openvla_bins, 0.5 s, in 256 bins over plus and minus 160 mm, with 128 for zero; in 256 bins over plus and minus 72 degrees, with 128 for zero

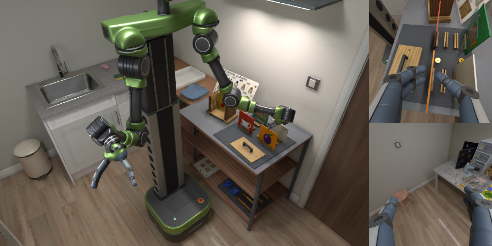R -262 225 967, 5 93 -36, -100 5 0, 126, tips 0 -75 146, 12 74 147, -12 74 147. L 582 17 1755, -37 38 85, 79 -34 50, 17, tips 0 18 145, 12 -17 147, -12 -16 146. Base. Camera 1331, -4 -78 -63

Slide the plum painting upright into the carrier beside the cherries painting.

128 128 128 128 128 128 255 128 128 128 128 128 128 128 128 128 128 128 129 128 128 128 35 128 128 128 128 128 128 128 128 128 128 128 128
